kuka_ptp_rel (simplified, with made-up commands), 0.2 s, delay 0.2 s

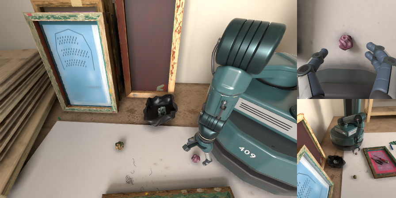R joints -48 -51 62 131 0 -13 115, 121 305 64, 0 0 -100, 96 -28 0, 70, tips 0 -42 123, 10 42 123, -10 42 123. Torso joints 19. Camera 42 639 622, 57 -49 -66, -66 -75 -1

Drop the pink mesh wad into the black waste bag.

PTP_REL {A1 -0.14, A2 0.22, A3 2.41, A4 -1.79, A5 0.02, A6 -0.62, A7 -0.09}
GRIP(46.0)
SET_thumb({thumb_x 0.0, thumb_y 3.2, thumb_z 0.8})
SET_index({index_x 0.0, index_y -6.1, index_z 0.0})
SET_middle({middle_x 0.0, middle_y -6.5, middle_z 0.0})
